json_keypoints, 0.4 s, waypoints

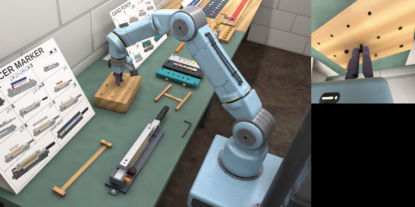R 640 -109 945, 0 0 -100, 8 100 0, 8. Base. Camera 85 862 1717, 28 -73 -62, -90 -42 9
{"arm": {"points": [640.3, -109.6, 1065.1, 639.1, -123.5, 945.0, 641.4, -95.2, 945.1]}, "base": [0.0, 0.0, 0.000]}

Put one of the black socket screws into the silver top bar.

{"arm": {"points": [613.4, -68.9, 1088.1, 617.5, -77.8, 968.0, 609.1, -59.4, 968.1]}}
